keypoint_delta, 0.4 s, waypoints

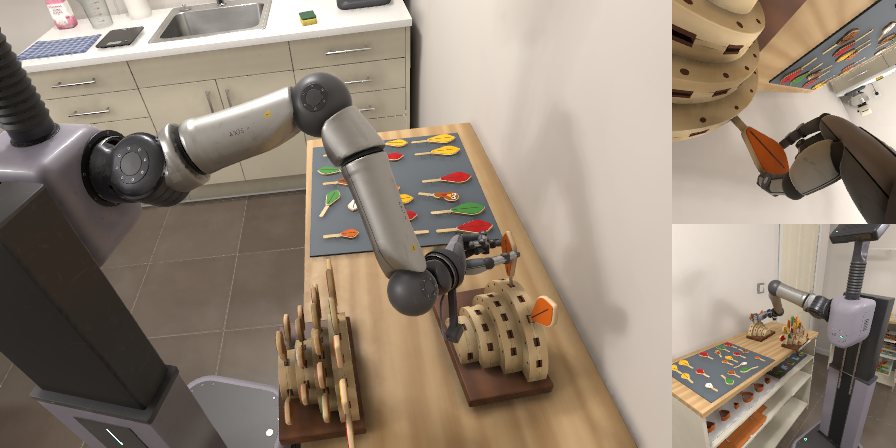R 216 544 511, 99 -2 15, -13 40 91, 24, tips 13 15 104, 12 65 105, 5 38 53, -8 36 47. Base. Camera 712, -7 67 74, 99 11 0

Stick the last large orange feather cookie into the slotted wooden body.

R500503502500498495499502504t500496500i500504500m500500500r500500500
